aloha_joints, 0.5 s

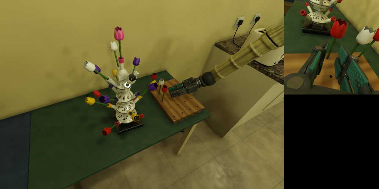R joints 109 36 14 91 70 -45 26, 823 -254 82, 43 81 -41, 88 -48 -2, 26. Torso joints 731. Base. Camera 438 276 706, 55 -42 -72, -58 -82 3
[1.902, 0.622, 0.245, 1.586, 1.225, -0.779, 0.446, 0.23, 0.731, 0.000, 0.000, 0.000]

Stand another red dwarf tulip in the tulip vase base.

[1.854, 0.586, 0.291, 1.551, 1.254, -0.758, 0.438, 0.23, 0.731, 0.000, 0.000, 0.000]
